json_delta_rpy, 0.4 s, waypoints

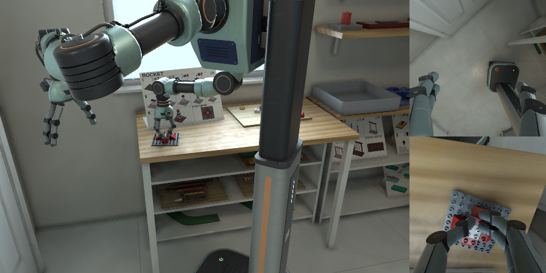R 485 -200 44, 0 0 -100, 63 77 0, 4, tips 0 -12 145, 12 10 146, -12 7 145. L 365 397 336, 0 0 -100, 0 -100 0, 126, tips 0 75 145, 12 -74 147, -12 -74 147. Base. Camera -362 973 717, 43 -79 -43, -88 -47 -1

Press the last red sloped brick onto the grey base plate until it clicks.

{"right": {"position": {"x": -0.9, "y": -0.8, "z": 15.2}, "rotation": {"roll": 0.1, "pitch": 0.5, "yaw": 0.0}, "grip": 0.05, "thumb": {"thumb_x": 0.0, "thumb_y": 2.0, "thumb_z": 0.0}, "index": {"index_x": 0.0, "index_y": 0.4, "index_z": 0.1}, "middle": {"middle_x": 0.0, "middle_y": 9.2, "middle_z": 4.9}}, "left": {"position": {"x": 3.5, "y": -1.3, "z": -0.3}, "rotation": {"roll": 0.1, "pitch": 0.1, "yaw": 0.0}}, "base": {"forward": 0.1, "left": -0.2, "turn_left": 0.0}}
